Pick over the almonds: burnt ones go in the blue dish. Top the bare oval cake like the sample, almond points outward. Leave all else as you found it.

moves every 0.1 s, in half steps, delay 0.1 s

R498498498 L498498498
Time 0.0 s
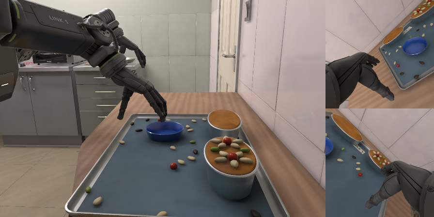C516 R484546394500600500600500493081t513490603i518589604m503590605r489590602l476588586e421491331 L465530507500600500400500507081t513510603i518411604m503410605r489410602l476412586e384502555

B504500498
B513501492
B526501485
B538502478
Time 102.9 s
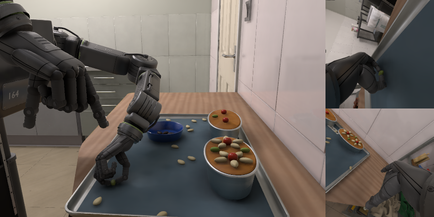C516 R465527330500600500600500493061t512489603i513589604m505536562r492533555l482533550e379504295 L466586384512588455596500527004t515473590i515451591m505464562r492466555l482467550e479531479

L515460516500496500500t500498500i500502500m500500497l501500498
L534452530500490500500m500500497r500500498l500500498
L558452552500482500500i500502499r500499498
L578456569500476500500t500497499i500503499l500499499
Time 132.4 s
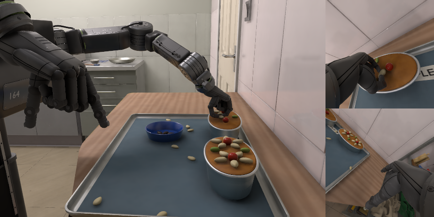C516 R465527331500600500600500493061t512489603i513589604m505536562r492533555l482533550e379504295 L544571456500600500405500468004t515473591i515452592m506463554r491465548l482466544e476503505

Lt500501500i500498500
Lt500502500i500498500
Lt500503500i500498500
L498498502t500505500i500496500
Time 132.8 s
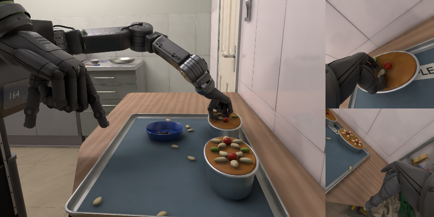C516 R465527331500600500600500493061t512489603i513589604m505536562r492533555l482533550e379504295 L544572456500600500405500468007t514475591i515450592m506463554r491465548l482466544e476503505

L498488502
L496476503500504500500t500501500i500498500e497486505
L491470504500518502500t500498500i499498500m500500504r500501502l500500501e491478516
L481470508501534504500m500500505r501502503
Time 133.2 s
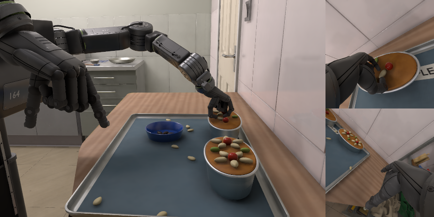C516 R465527331500600500600500493061t512489603i513589604m505536562r492533555l482533550e379504295 L544570456500600500405500470012t514479591i515446592m506463555r491465548l482466544e476502505

L472476511501552508500m500500505r500501505l501501505
L464482515504566509500m500500504
L462488513504574511500r500500503
L462492513506578511500m500500502r500500502
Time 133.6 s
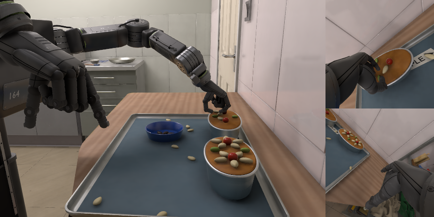C516 R465527331500600500600500493061t512489603i513589604m505536562r492533555l482533550e379504295 L539566458495600503400495504010t514477591i514445592m506463561r491466554l482467549e471499514

L462496513508580511500l500500501e475498539
L464498513508582509500r500500501e479496530
L463498511510582508500
L463498511509582506500
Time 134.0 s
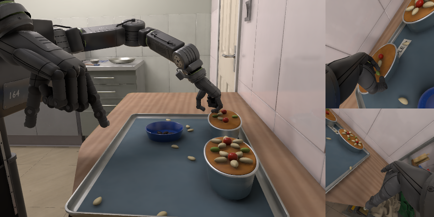C516 R465527331500600500600500493061t512489603i513589604m505536562r492533555l482533550e379504295 L534566460493599510410489542010t514477591i514445592m506463562r492466555l482467550e468499519

L463498511511582506500
L465500510511582504500
L465502510513582504500
L463502511513582502500
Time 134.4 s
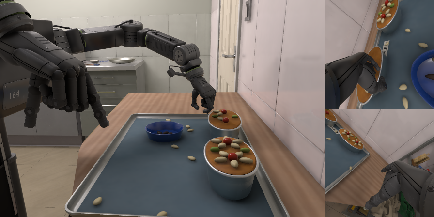C516 R465527331500600500600500493061t512489603i513589604m505536562r492533555l482533550e379504295 L528566462496598519438483576010t514477591i514445592m506463562r492466555l482467550e465500522

L463502511512582500500e497506505
L461500511512582498500
L460500513511582496500
L460500513511582496500
